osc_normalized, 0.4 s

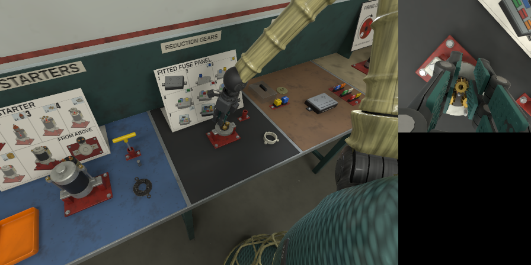R 523 -429 109, 19 -4 -98, -21 -98 0, 19. Camera 354 150 730, 27 -58 -77, -91 -42 -1

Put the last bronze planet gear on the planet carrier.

[0.001, -0.002, -0.050, 0.000, 0.000, 0.000, 1.00]
